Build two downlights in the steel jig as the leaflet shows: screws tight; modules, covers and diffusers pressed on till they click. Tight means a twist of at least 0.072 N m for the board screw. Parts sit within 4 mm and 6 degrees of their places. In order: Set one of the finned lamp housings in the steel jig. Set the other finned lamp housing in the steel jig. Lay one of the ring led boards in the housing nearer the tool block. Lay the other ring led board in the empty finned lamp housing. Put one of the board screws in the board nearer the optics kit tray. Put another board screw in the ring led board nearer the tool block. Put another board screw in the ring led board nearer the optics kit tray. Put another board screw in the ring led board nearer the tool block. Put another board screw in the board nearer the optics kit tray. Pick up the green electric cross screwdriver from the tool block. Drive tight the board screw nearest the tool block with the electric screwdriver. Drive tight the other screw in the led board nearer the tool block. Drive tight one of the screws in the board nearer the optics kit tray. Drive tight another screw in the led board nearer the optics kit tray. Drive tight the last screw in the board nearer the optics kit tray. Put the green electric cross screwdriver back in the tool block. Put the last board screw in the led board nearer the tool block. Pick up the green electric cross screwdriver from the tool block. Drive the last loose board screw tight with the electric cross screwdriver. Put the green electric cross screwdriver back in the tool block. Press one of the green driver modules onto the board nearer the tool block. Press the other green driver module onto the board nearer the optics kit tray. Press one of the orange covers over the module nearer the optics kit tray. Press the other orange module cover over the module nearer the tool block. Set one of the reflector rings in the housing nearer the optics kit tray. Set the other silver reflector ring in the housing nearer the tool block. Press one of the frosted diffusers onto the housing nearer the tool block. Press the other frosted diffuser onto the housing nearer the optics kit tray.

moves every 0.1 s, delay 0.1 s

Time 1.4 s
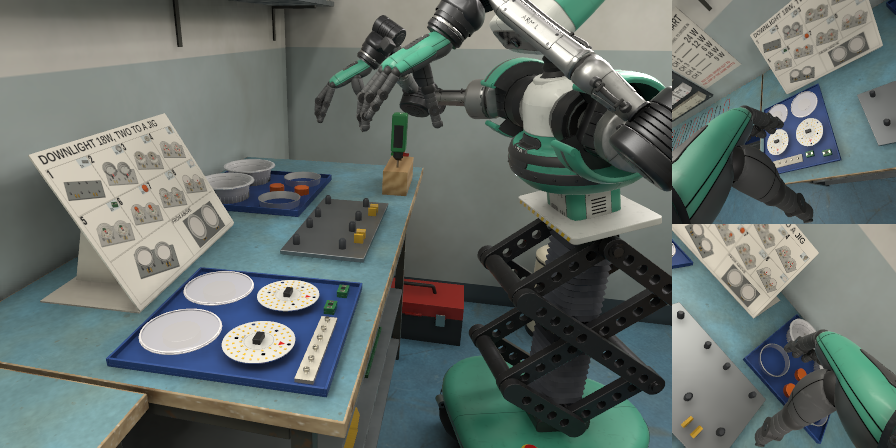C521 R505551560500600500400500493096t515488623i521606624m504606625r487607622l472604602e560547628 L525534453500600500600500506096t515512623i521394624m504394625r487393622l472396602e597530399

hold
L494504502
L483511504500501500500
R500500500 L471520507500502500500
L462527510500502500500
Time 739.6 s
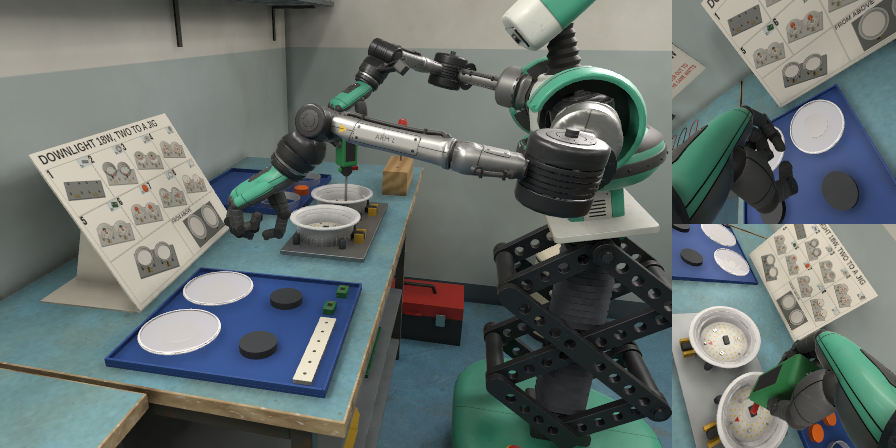C521 R507563545500600499410500456035t514522624i520572625m504572626r487569622l472568609e578528624 L467580439500600500600500494005t517467606i518439608m507456574r490460566l479461560e569542404

hold
hold
hold
hold
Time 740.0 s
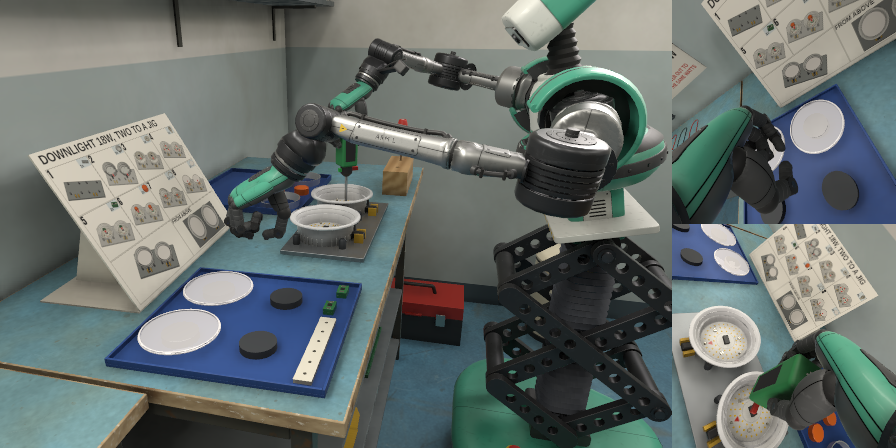C521 R507563545500600499410500456035t514522624i520572625m504572626r487569622l472568609e578529624 L467580439500600500600500494005t517467606i518439608m507456574r490460566l479461560e569542404

hold
R500509500
hold
hold
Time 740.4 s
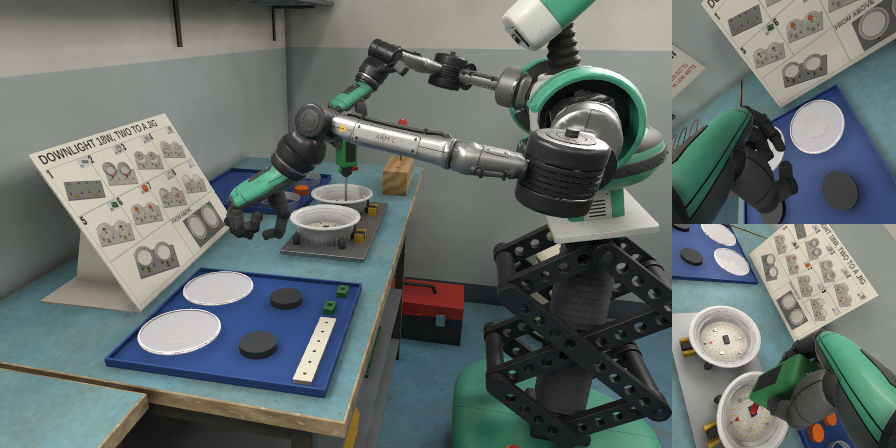C521 R507563545500600499410500456035t514522624i520572625m504572626r487569622l472568609e578529624 L467580439500600500600500494005t517467606i518439608m507456574r490460566l479461560e569542404

hold
hold
R500509501
hold
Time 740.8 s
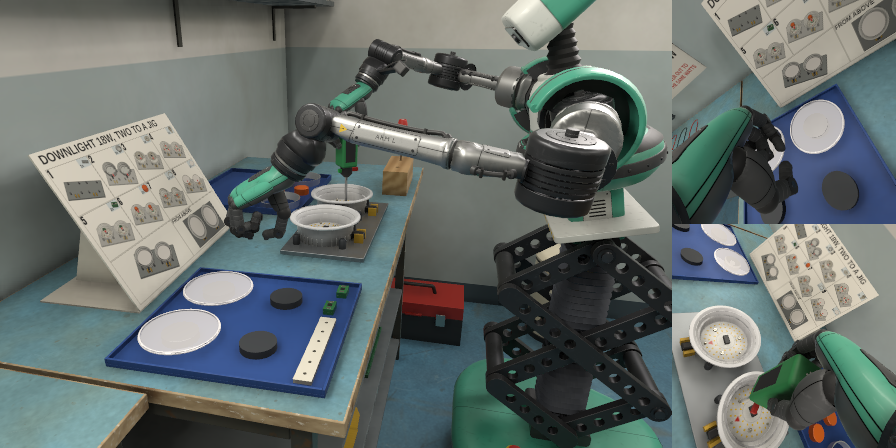C521 R507563545501600499410500456035t514522624i520572625m504572626r487570622l472568609e578529624 L467580439500600500600500494005t517467606i518439608m507456574r490460566l479461560e569542404

hold
hold
R500509501t508546480i500475491m501483494
hold
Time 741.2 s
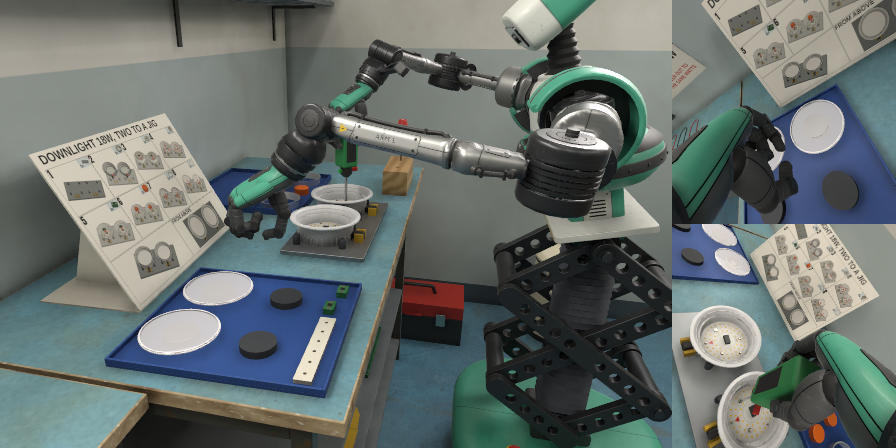C521 R507563545500600499411500455035t510521624i521570625m504573626r487571622l472568609e578529624 L467580439500600500600500494005t517467606i518439608m507456574r490460566l479461560e569542404

R499509501t513547480i499477492r500491497
hold
Rt519546481i497479493
Rt527546480m497480493
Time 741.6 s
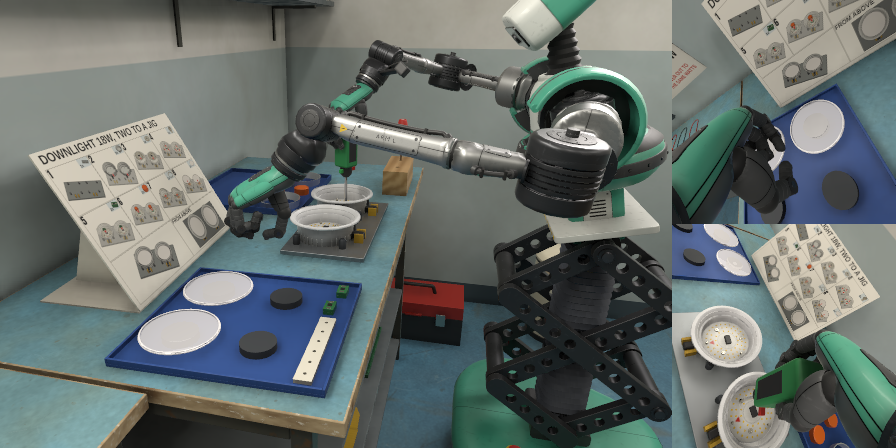C521 R507564544500600498411499454033t499522622i523566624m507574625r487569621l472568609e578529624 L467580439500600500600500494005t517467606i518439608m507456574r490460566l479461560e569542404

Rt529547480r501494499
hold
R499508502500499499500t530547479
R499508502501491499500
R500508503501485499500
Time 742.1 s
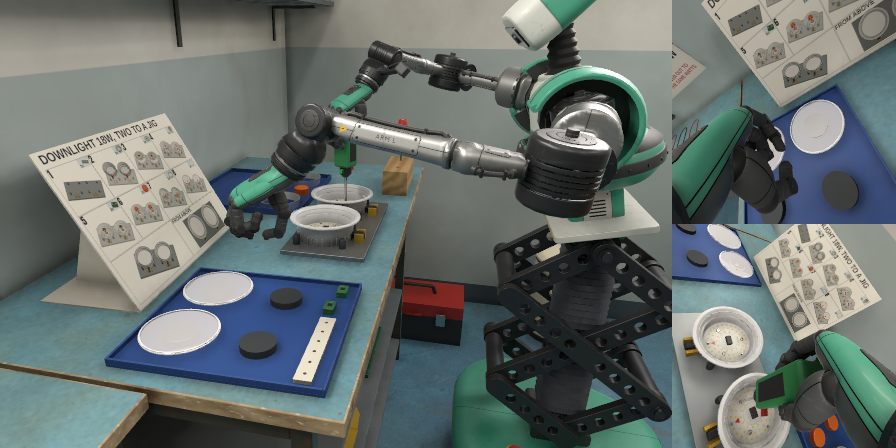C521 R507564544500600498413499451033t500522622i522566624m507574625r487569621l472568609e579530625 L467580439500600500600500494005t517467606i518439608m507456574r490460566l479461560e569542404

R500507502500483499500
R500507501500483499500t525548478i498478492r501495499
R500507500500482499500
R501506500501481499500t520547478i498475491
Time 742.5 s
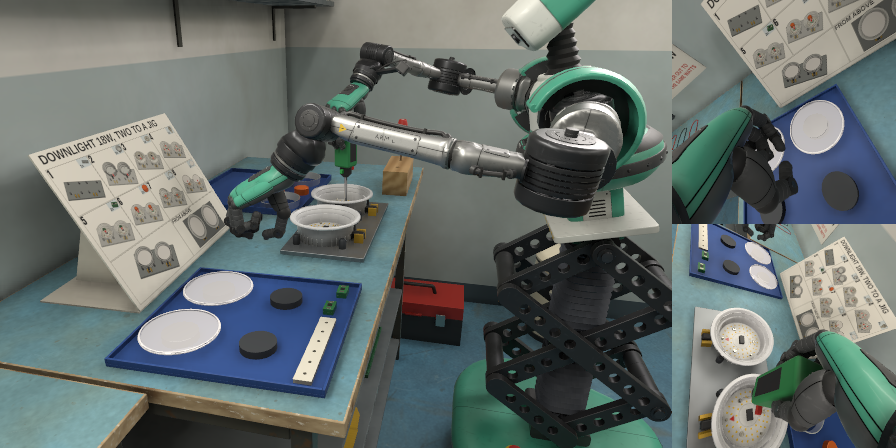C521 R507563545500600499428499431035t510522623i522570625m505574625r487565621l472568609e578533625 L467580440500600500600500494005t517467606i518439608m507456574r490460566l479461560e569542404

R501506500501481499500i498473491r500499500
R500505500500481499500i498472490r500503501
R500504500500481500500t511546478m500483494r500507502e495505494
R501504500500485500500e496503495
